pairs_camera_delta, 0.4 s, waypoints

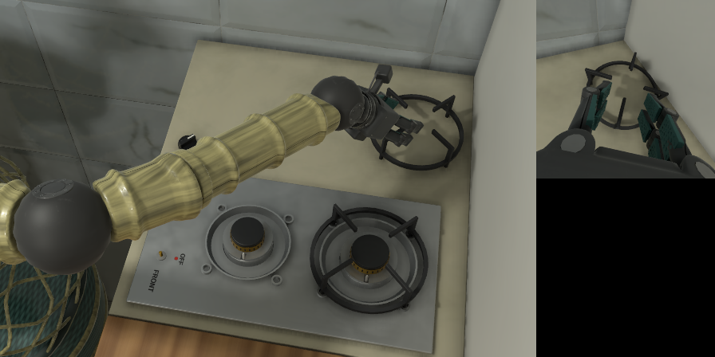R 238 -106 1354, 56 6 82, 59 66 -45, 56. Camera 1156, 0 -56 -83

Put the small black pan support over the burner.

position x=+0 y=+17 z=+25 rotation rx=+0.0 ry=+0.4 rz=+0.7 grip=-23
